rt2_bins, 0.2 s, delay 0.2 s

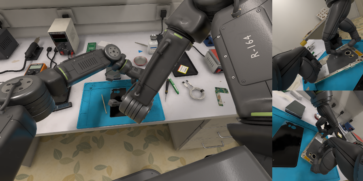R 388 -114 18, 5 6 -100, 78 -63 0, 11, tips 14 22 90, 15 54 91, 5 37 62, -8 34 55, -18 33 50. L 466 -160 31, -18 -21 -96, 46 84 -27, 0, tips 17 -37 67, 15 -40 104, 5 -36 62, -8 -34 55, -18 -32 50. Base. Head -17 52. Camera 126 -22 493, 58 -18 -79, -29 -96 0

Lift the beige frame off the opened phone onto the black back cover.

0 127 128 128 128 128 128 217 128 128 128 128 128 128 128 128 128 128 128 128 128 128 128 128 128 128 128 128 128 255 128 128 128 128 128 128 128 128 128 128 128 128 128 128 128 128 128 128 128 128
